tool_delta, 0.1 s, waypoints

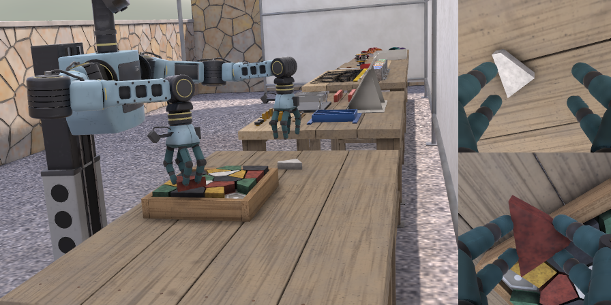R -132 349 1367, 2 99 -11, -62 9 78, 34, tips 19 -26 131, 19 24 131, -19 26 131, -19 -23 131. L 170 352 1901, -1 100 0, 55 1 84, 67, tips 19 42 131, 19 -42 131, -19 -42 131, -19 42 131. Base. Camera 464, -2 21 98, 100 7 0

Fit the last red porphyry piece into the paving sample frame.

R440537493502501446485t500506498i500489497m500490498r500510497 L500500500500500500501t500500500i500500500m500499500r500501500 B500500500
